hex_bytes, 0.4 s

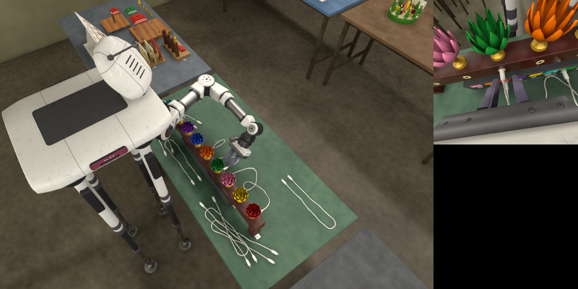R 34 1296 788, -57 72 -40, -57 0 82, 29. Base. Camera 2248, -2 82 57, 100 2 0

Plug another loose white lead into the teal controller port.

7A2B605EB9C07FB633BDA800800800
